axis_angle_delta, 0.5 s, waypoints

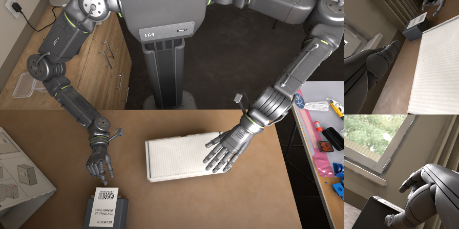R 551 -283 922, 86 18 -48, 50 -10 86, 30, tips 12 9 105, 13 66 105, 5 37 63, -8 34 56, -18 33 50. L 539 104 991, 9 -15 -99, -54 83 -17, 25, tips 47 -87 62, 22 -121 81, 3 -128 86, -15 -121 82, -34 -103 72. Base. Camera 676 -62 1560, -45 5 -89, 17 98 -3

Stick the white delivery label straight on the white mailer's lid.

right position: 2.6 -0.6 -1.2; rotation: 0.29 0.91 0.29 1.0; gripper: 1.7; thumb: 0.0 1.0 0.0; index: -0.1 -0.8 0.0; middle: 0.0 0.0 -0.1; ring: -0.1 0.0 0.0; little: 0.0 0.0 -0.1
left position: 0.0 0.0 0.0; gripper: 2.5; thumb: 0.1 -0.1 0.0; index: 0.0 0.0 -0.1; middle: 0.0 0.0 0.0; ring: 0.0 -0.1 0.0; little: 0.1 0.0 0.0
base: 0.0 0.0 0.0
